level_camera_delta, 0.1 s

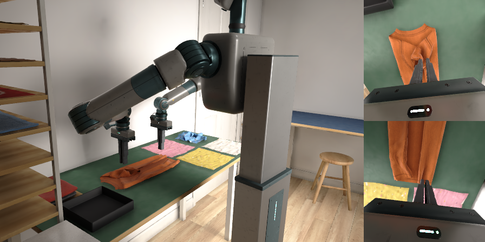R -109 543 1567, -1 100 1, -78 -1 62, 4. L -280 537 1328, 0 100 1, -78 -1 63, 12. Base. Camera 1396, 1 24 97, 100 -2 0

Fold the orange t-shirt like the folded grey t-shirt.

R499499500500500499503 L497500502500500499495 B500500500
